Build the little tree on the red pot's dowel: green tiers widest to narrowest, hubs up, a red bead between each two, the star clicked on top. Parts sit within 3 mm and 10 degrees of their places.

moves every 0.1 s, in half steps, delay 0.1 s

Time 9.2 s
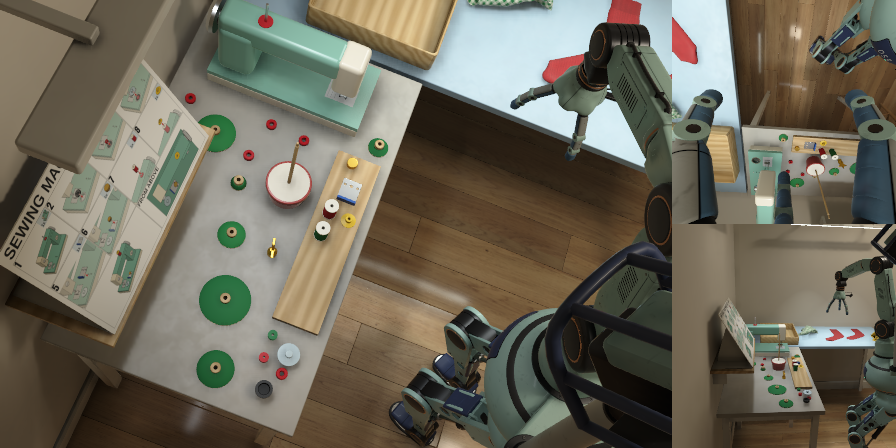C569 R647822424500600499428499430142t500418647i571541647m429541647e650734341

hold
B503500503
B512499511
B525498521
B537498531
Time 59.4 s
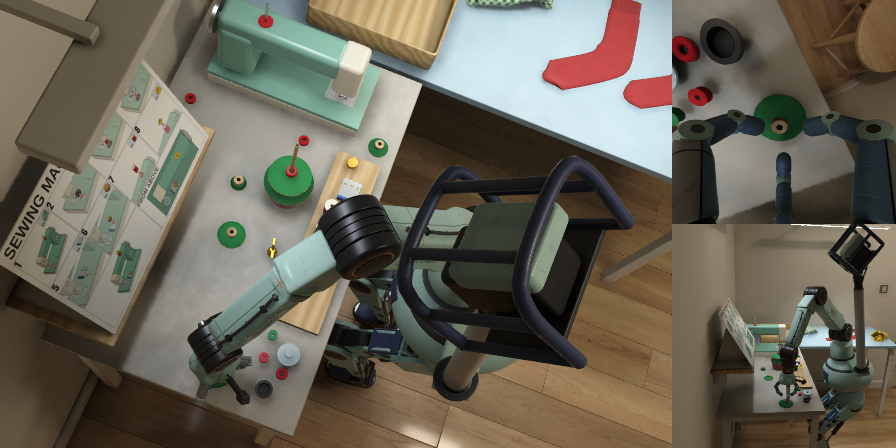C569 R489902313500600500401500486045t500469633i526515632m474515633e541775343

R498530505t500505500i496498500m504498500
R500524504t500505500i496498500m504498500
R501516502m504498500
Rt500503500i496498500m504498500
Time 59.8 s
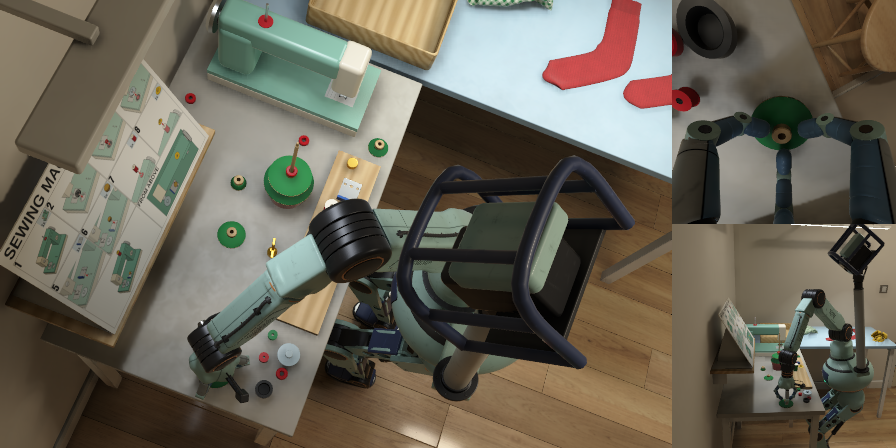C569 R489908315500600500401500486033t500476633i521512632m479512633e538778343

Rt500503500i496498500m504498500
Rt500503500i496498500m504497500
Rt500504500i496498500m504497500
Rt500504500i496498500m504497500
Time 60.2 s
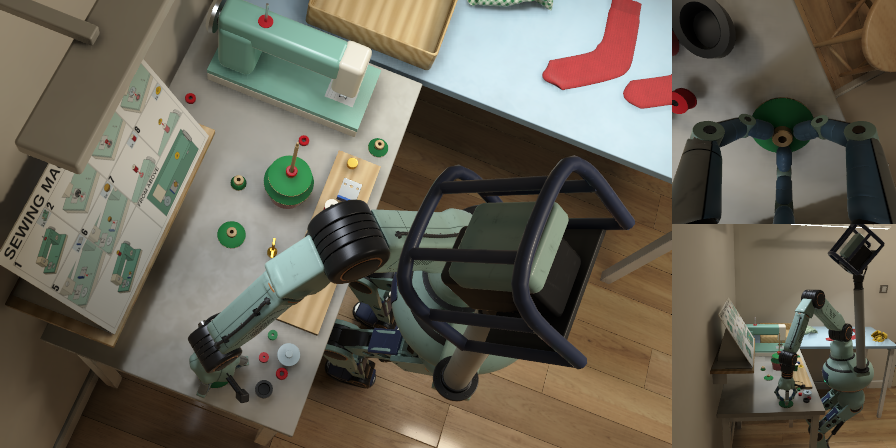C569 R489909315500600500401500486024t500479633i517510632m483510633e538779343

Rt500504500i496497500m505498500
Rt500499500i499499501m500500499
R500500500t500502498i497498498m504498497
R502494504t500505496i493496494m508495494
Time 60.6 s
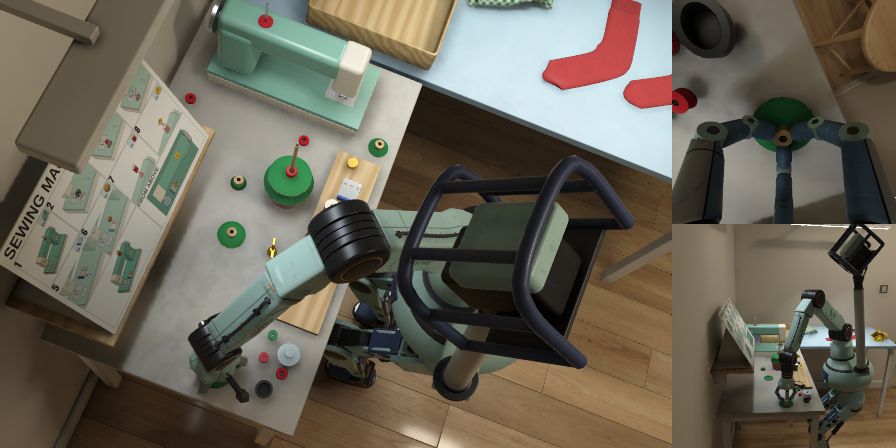C569 R489909315500600500401500486019t500481633i514508633m486508633e538779343

R503482510t500507496i491495493m510494494
R508466525t500505497i494496495m507496495
R512452543m506497496
R517442558
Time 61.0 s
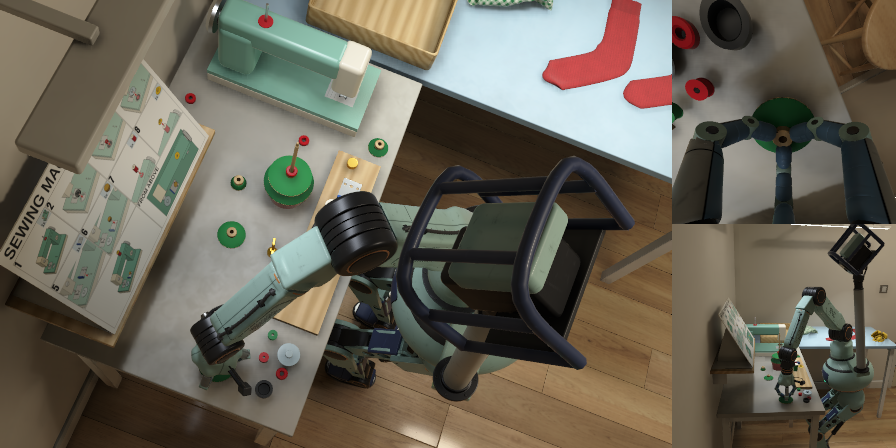C569 R490904318500600500401500486016t500482632i513508632m487507632e540776345

R522436572
R523436578t500505497i493496496m506496496
R523438578502502499500t500506497i492495495m507495495
R523438578t500507496i491495494m508495494
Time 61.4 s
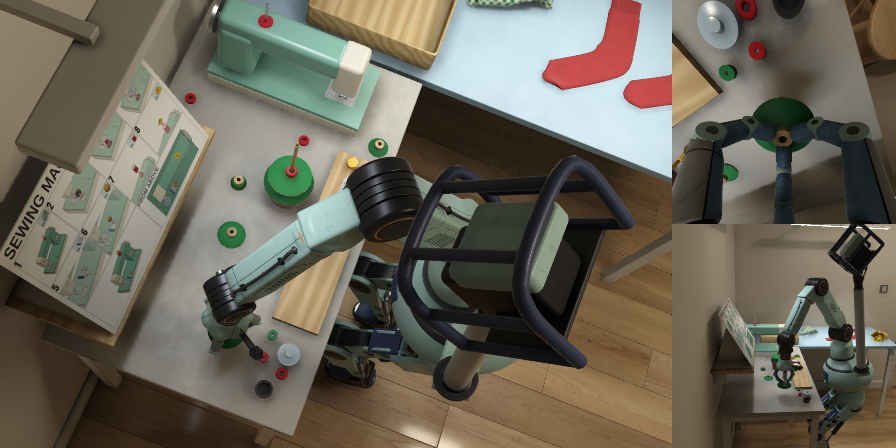C569 R495890334500600499401500486016t500482632i514508632m487507632e550765355

R523438580m509494494
R524440582
R524440582
R522440583
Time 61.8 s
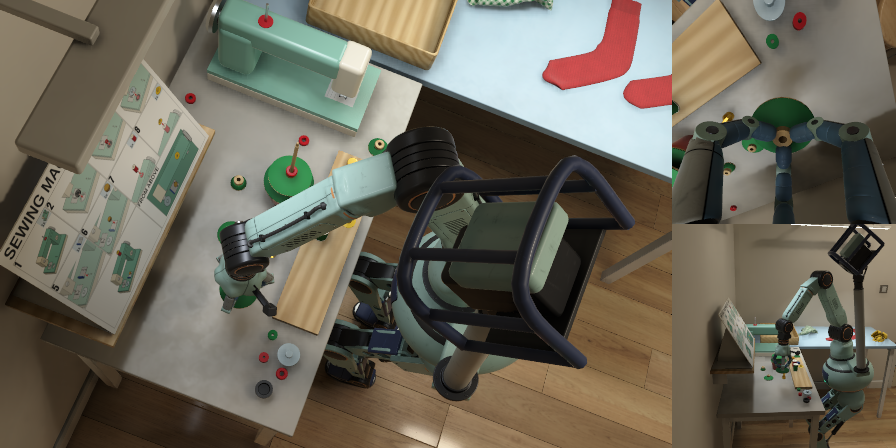C569 R500876351500600499401499486016t500482632i513508632m487507632e562756363

R522442583502502499500
R522442583
R522444581
R522444583
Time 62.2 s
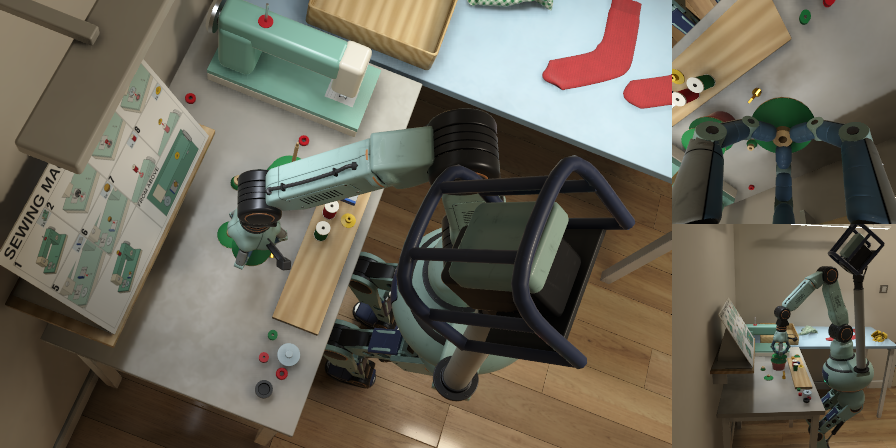C569 R505862372499600499401499487016t500482632i513508632m487507632e578750369

R522442585
R522442585
R521446583504502498500
R520448586
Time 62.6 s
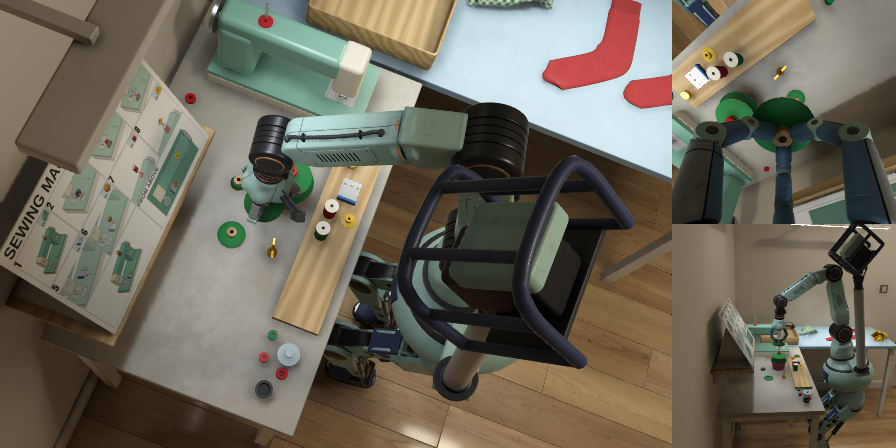C569 R510850390499600499401499488016t500482632i513508632m487507632e586748370

R519450589
R521458592
R521468594
R522482590
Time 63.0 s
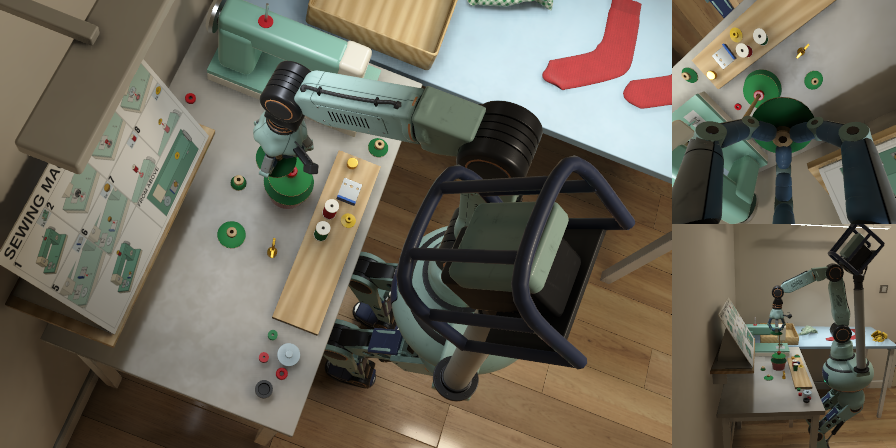C569 R514841407499600500401499488016t500482632i513508632m487507632e588747371

R522496576i491494494
R516502555
R509502531
R504502513t500506497i492495495m507496496
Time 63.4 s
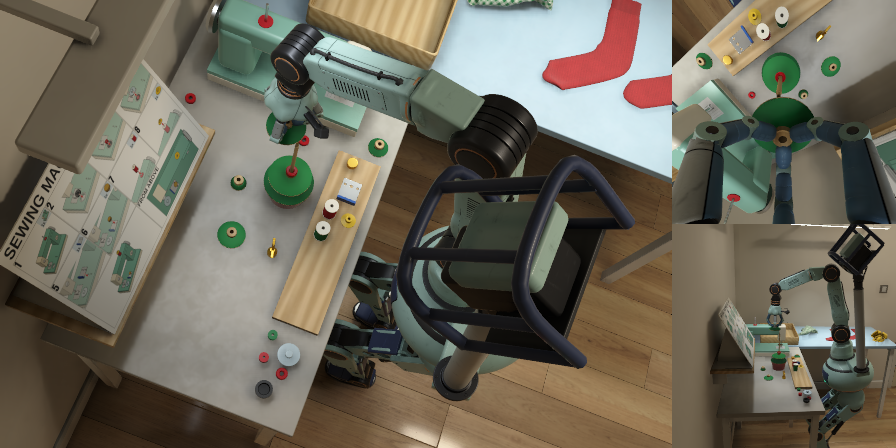C569 R518840422500600500401500488016t500482632i513508632m487507632e585748373

R503502505t500505497i494496495m505496497
hold
hold
Ri494495496
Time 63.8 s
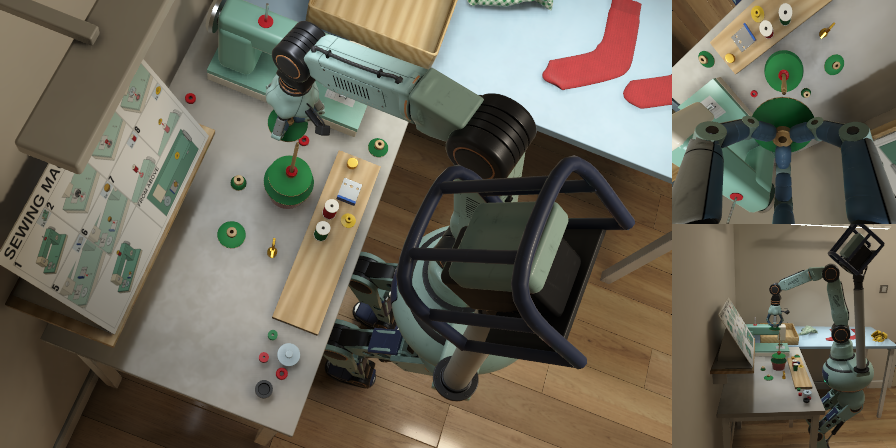C569 R519840422500600500401500488017t500482632i513508631m487507632e585748374

hold
hold
R505500491
R513500480
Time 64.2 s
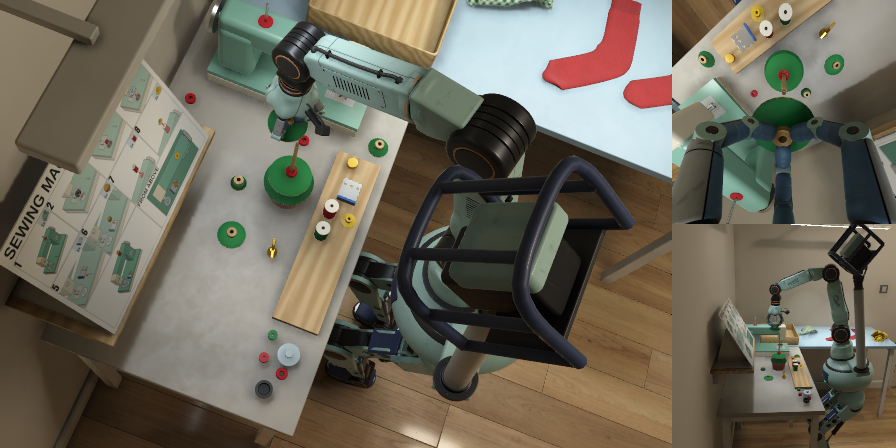C569 R519840422500600500401500488017t500482632i514508632m487507632e585748374

R523502469
R526504463
R520512472
R507518488
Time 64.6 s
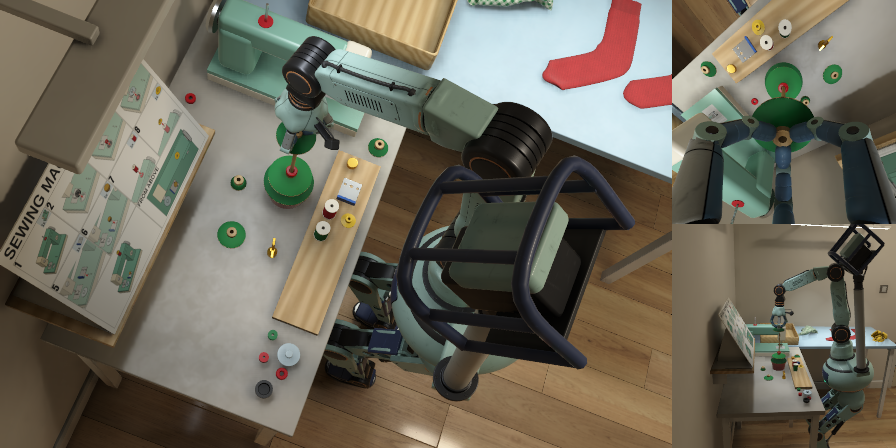C569 R524842415500600501401500488017t500482632i514508632m487507632e591747369

R501520497
R500520500
R500520500
R500522500
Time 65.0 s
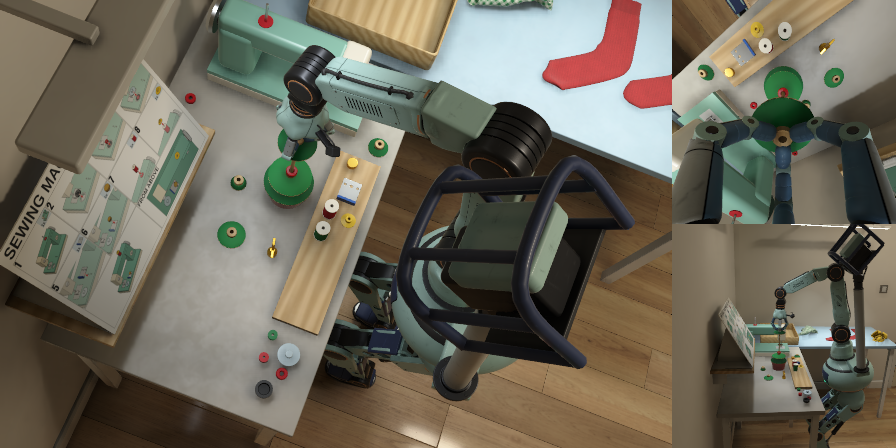C569 R524846415500600500401500488017t500482632i514508632m487507632e590747370

R500530500
R500542500
R500560500
R500574500
